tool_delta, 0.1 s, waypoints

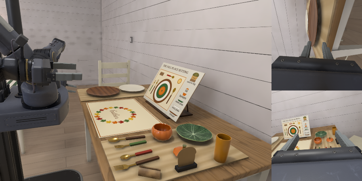R -195 113 592, 90 7 44, 43 10 -90, 110. L -488 428 1450, 90 26 36, -24 97 -10, 32. Base. Camera 478, 1 28 96, 100 -4 0

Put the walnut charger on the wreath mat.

R500501500 L504493508500501499500 B500500500
